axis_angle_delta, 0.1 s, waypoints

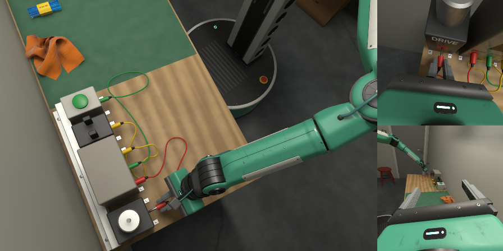R 410 -429 1218, 55 83 -8, 79 -48 38, 110. L 787 403 853, 59 -12 -80, -20 -98 0, 15. Base. Camera 831 419 1706, -27 -17 -95, -77 63 11

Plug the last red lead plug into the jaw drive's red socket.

right position: 0.1 0.0 0.0
left position: 0.8 -0.3 -0.1; rotation: -0.73 -0.61 -0.31 0.1; gripper: 0.0
base: 0.0 0.0 -0.1
